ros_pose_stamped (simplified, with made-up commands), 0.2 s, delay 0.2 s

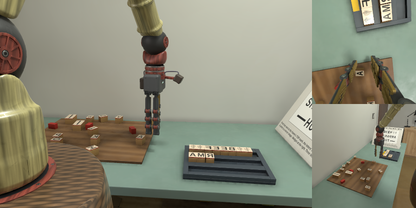R 487 -319 85, -1 0 -100, -92 40 1, 44. Base. Camera -392 -195 386, 96 -14 -25, -14 -99 0
pose: {position: {x: 0.4874, y: -0.3189, z: 0.0849}, orientation: {x: 0.547, y: -0.837, z: -0.004, w: 0.005}}
gripper: {position: 0.0440}
base: {forward: 0.0000, left: 0.0000, turn_left: 0.000}

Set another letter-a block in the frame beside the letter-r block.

pose: {position: {x: 0.5214, y: -0.2842, z: 0.0759}, orientation: {x: 0.532, y: -0.847, z: -0.003, w: 0.000}}
base: {forward: 0.0002, left: 0.0002, turn_left: 0.000}
